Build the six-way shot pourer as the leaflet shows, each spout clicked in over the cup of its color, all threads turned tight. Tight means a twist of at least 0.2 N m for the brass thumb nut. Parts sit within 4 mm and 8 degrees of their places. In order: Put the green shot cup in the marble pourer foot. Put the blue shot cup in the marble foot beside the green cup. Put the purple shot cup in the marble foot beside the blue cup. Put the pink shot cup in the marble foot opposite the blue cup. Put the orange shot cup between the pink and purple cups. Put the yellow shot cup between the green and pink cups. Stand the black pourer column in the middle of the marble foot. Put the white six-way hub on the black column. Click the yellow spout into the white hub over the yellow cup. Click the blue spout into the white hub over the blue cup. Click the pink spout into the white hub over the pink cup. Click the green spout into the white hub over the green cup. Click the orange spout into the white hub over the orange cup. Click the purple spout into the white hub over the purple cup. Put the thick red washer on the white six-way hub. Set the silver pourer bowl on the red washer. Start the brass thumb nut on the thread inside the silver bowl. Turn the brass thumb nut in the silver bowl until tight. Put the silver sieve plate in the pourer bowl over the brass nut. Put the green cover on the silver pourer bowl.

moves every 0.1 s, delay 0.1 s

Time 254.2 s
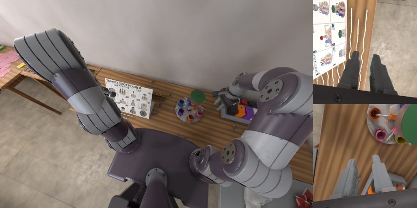C561 R595648320500600500479500598028e569548271 L422655329501600500463500407022e445541295

done
